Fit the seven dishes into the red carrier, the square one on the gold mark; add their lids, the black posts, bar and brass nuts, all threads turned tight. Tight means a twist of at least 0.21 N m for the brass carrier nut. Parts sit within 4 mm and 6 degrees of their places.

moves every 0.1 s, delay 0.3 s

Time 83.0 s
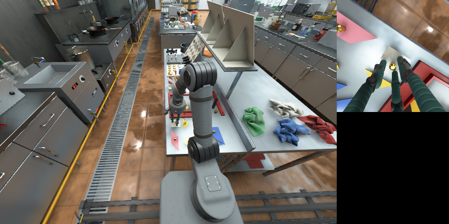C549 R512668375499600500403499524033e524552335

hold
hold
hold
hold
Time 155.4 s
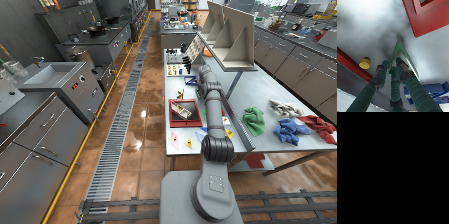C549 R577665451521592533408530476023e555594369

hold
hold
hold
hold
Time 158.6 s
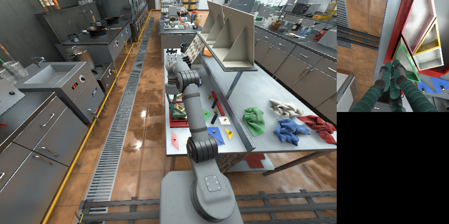C549 R507651386502593464548531582008e519572356

R500515500
R499517500
R500516500
R500513500
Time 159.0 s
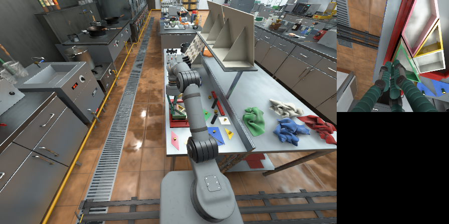C549 R507655385500593463547533582008e520572357

R500509500
R500505500
hold
hold
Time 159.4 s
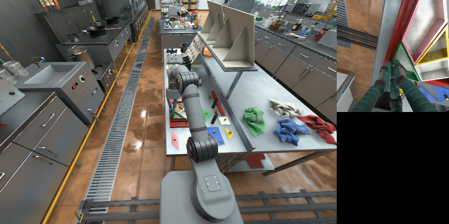C549 R507661385500593463547533582008e519574359

R500501500500500500514
hold
hold
hold
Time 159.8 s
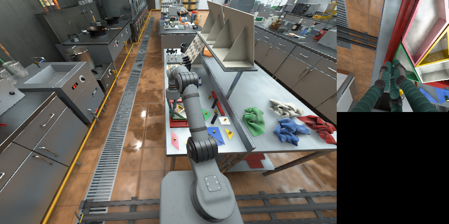C549 R507662385501593463547532582008e519574359

hold
hold
hold
hold
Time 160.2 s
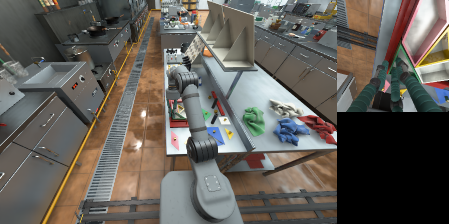C549 R507662385501593463547532582022e519574359

R500485506501499500504
R500470514502498500500
R504457522505491502500
R509451528508482503500
R517452535512474504500
R524459541514469503500
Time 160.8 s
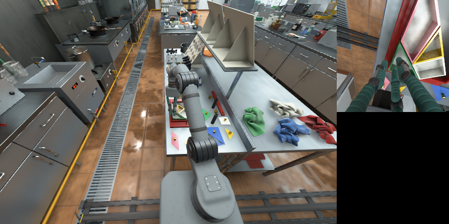C549 R507656388501594465546531583026e519574359

R530470549516467500500
R531482555517467497500
R527493561518466495500e502526516
R521502563518467492500e500522513
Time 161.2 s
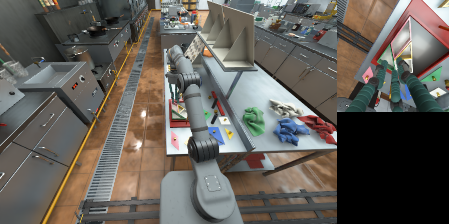C549 R514636403506598482513517598026e522575360

R513511560516470490500e498507505
R504516556514473490500e498499498
R499523546512479491500e501492495
R497535530508487495500
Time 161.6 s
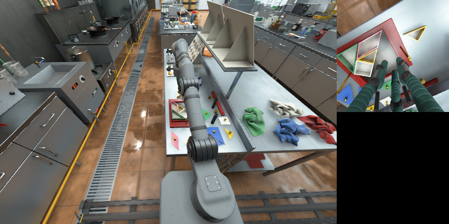C549 R526632427515598512465494594026e523584365

R497542517506494498500
R498539509504497499500
R498530504
R499518501
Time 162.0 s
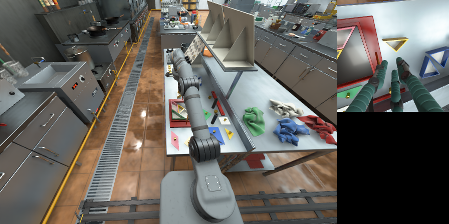C549 R527643444520593531438488578026e523583364

hold
hold
hold
R500504502
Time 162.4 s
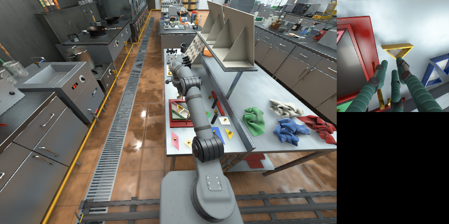C549 R526656446521592534436486576026e524583364

R501509503500500501500
R502517506
R504521508
R504520508
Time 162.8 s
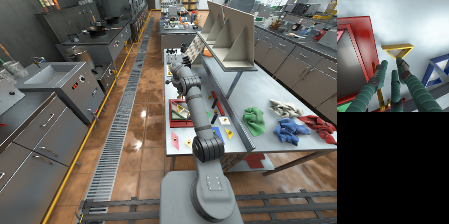C549 R526656446520592534436486576026e525583364

R503515506
R502508503
hold
hold
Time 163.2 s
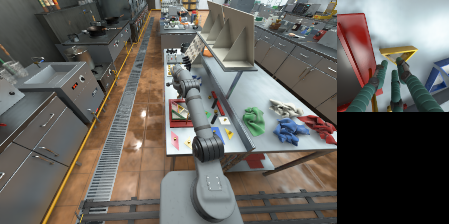C549 R528664449520592534436486576026e525589367

hold
R500500500500500500474
hold
hold
hold
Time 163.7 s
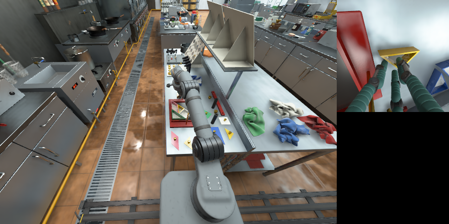C549 R528666450520592534436485576026e525591368

hold
hold
hold
hold
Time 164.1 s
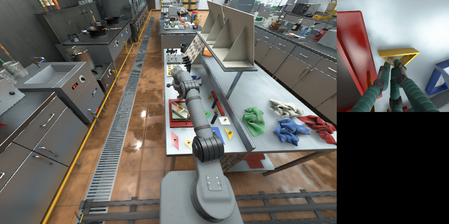C549 R528666450520592534436485576010e525591368

R500499500
R500494500
R500488500
R500484500
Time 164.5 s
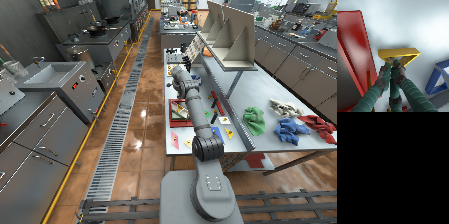C549 R528666450520592534436485576008e525591368

R500484501
R500490500
hold
hold
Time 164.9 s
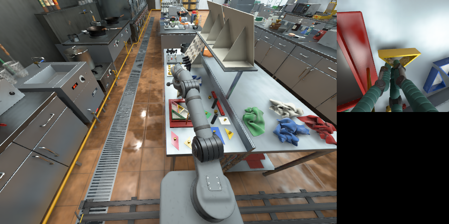C549 R528662450519592534436485576008e525589367

hold
hold
R490488496500497501500
R480476490498491501500
R474465477496479499500
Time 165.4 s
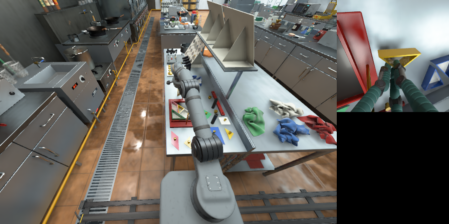C549 R528660450520592534436486576008e525589367

R476465464494468498500
R492475455495463498500
R508487450495463498500
R520497448496461498500e544465460
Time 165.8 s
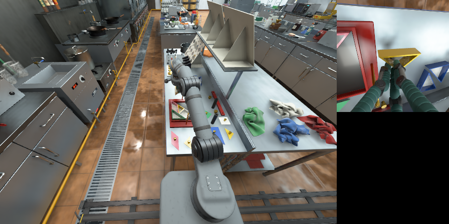C549 R521651445514593535425487565008e524580362

R527503446497457498500
R533508445499455498500
R536510446501454499500
R538512448503455499500
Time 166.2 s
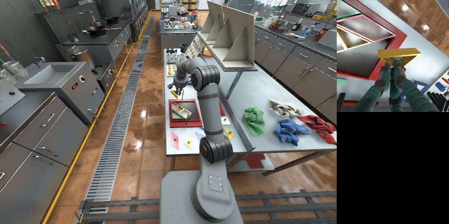C549 R522644425500594534401494515008e537561345

R538512451505458500500
R534512457505467502500
R525510466502481504500
R515507478500492503500
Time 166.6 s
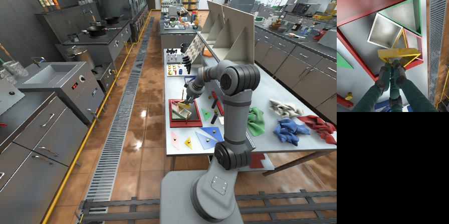C549 R536648403482593531413500451008e558553328

R507504490
hold
R500500500499500500500
hold
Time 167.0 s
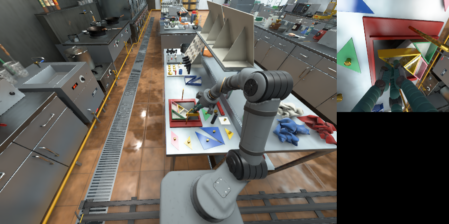C549 R547652388470591528433501426008e570552319

R500500500
R501501499499501500500
R501503498497502498500
R501506499497502497500
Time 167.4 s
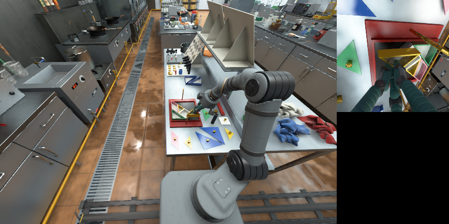C549 R547652387470591527433500426008e571552319

R501512500
R501516500
R501516499
R500514499
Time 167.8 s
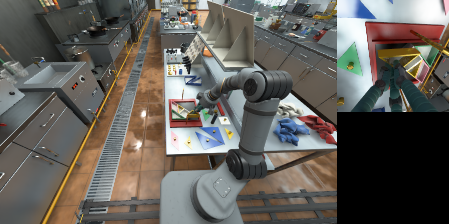C549 R548654387472593525432499427008e570552320

R500512500
R500508500
R500504500
hold
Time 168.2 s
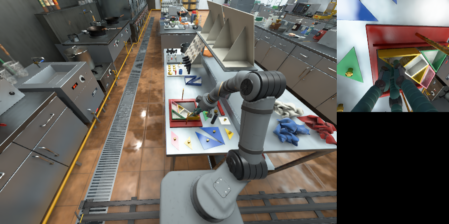C549 R548660387473593525431499427008e570554323

hold
R500501500500500500514
hold
hold
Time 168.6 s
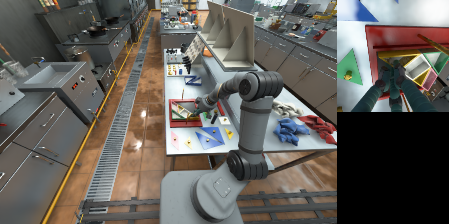C549 R548662387473593525431500427008e570555324

hold
hold
hold
hold
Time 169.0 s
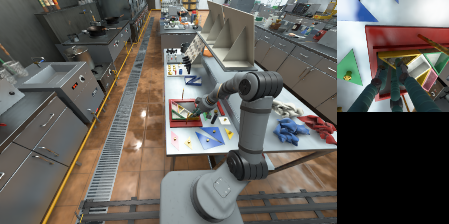C549 R548663387473593525431500427022e570555324

hold
R504488497500501500520
R509474493498503500500
R516462489494512500500
R523457488489522499500
R534460488485529497500
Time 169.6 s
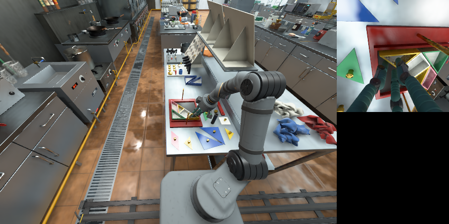C549 R549659386473593525431500428025e570554323

R545469488482533495500
R552483488482535492500
R553495489484534490500
R541504491488524491500
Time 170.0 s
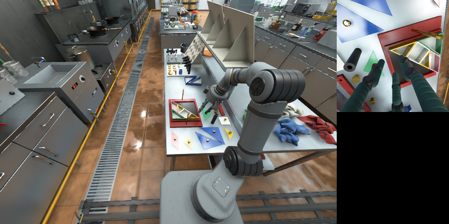C549 R561642381482597518411491456042e571548314

R527508494493513493500
R513507497496506495500
R504503498
hold
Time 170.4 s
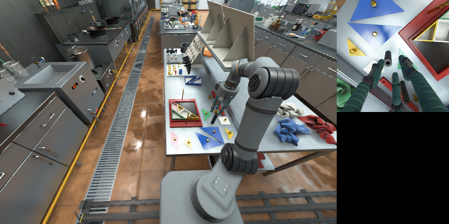C549 R580640376497600502400497497042e572549319

R500500500
R500502500
R500512500
R500521500501499500500
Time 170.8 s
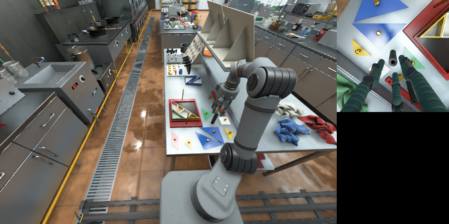C549 R582641376500600500400500500042e572550321

R501521500
R500515500
R500507500
R500502500
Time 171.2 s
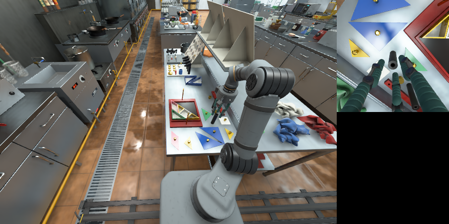C549 R582647376500600500400500499042e573551322

hold
hold
R500500500500500500470
hold
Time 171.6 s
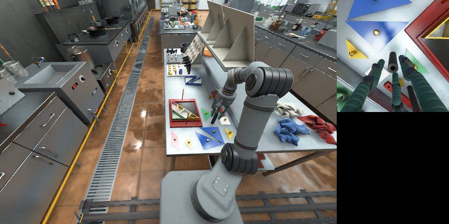C549 R582650376500600501400500499042e573551323

hold
hold
hold
hold
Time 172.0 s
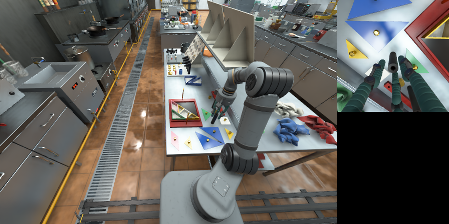C549 R582650376500600501400500499035e573551323

hold
hold
R500497500
R500484500
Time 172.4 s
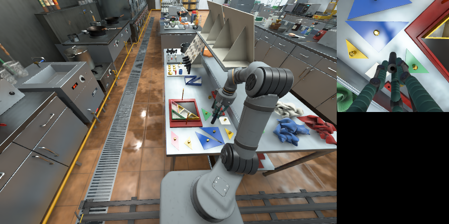C549 R582650376500600501400500499023e573551323

R499471504501501500500
R493472521505503498500e496499499
R487481541509506497500
R485491555512511497500
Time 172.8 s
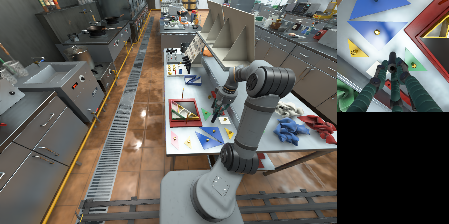C549 R582646376500600501400500500023e573551322

R486496560515516498500
R488497561517519500500
R490497560517521501500
R492499562517522502500
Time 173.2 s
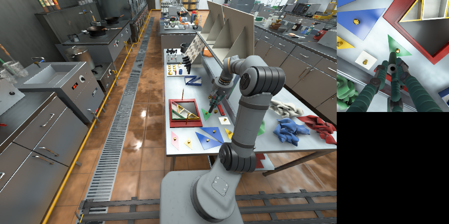C549 R577639394505599514401503512022e569552325

R493500563518521503500
R495499562519520504500
R497499561519520505500
R499500563519520506500
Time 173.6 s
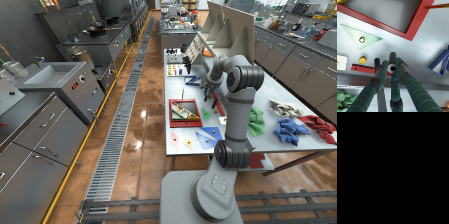C549 R573638420510594534409495542022e564556336

R500501563519518507500
R503502563520518508500
R505502561520517509500
R506505561520516510500
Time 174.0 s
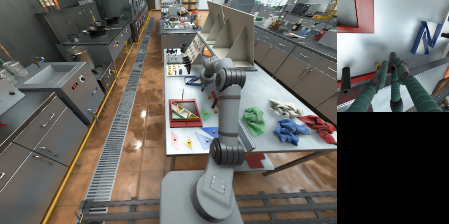C549 R572638446516584553426474563022e559564348

R507507559519514509500
R507510548515509506500
R506511533511504502500
R504506517
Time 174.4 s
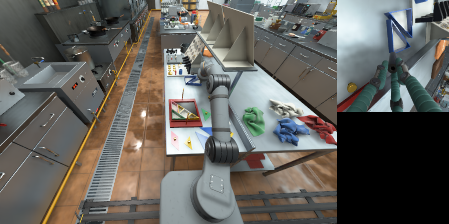C549 R574640471520570569448448568022e556578361

R502502506
hold
hold
R500505500500501500500
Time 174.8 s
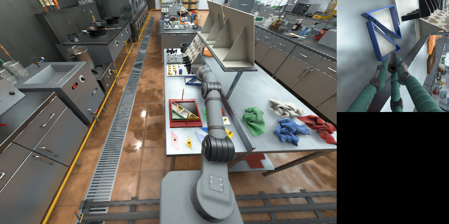C549 R576643483521562576454438563022e555594368

R499509500
R499513500500501500500
R500515500
R501514499
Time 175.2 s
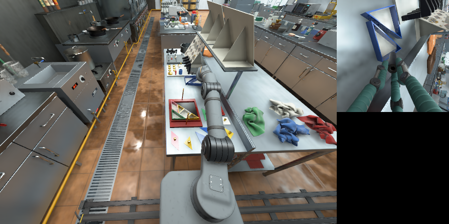C549 R576645483522562576455438564022e555594369

R500511499499500500500
R499504496498500501500
R499499493496500501500
R499496489495500501500
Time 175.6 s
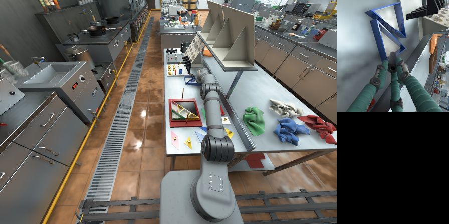C549 R576650483522562575455438564022e554596369

R498497486494500502500
R497497482492500502500
R496496476489500503500
R495496471487500503500
